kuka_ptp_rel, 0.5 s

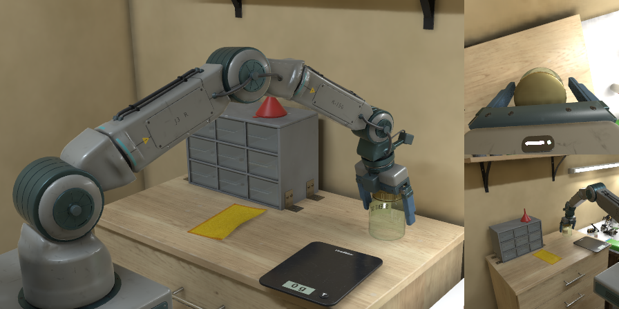R joints 11 62 -7 59 10 43 -10, 773 -180 57, 27 -5 -96, -18 -98 0, 110. Torso joints 566. Camera -473 -869 656, 70 65 -31, 67 -74 -4

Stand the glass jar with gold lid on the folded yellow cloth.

GRIP(38.9)
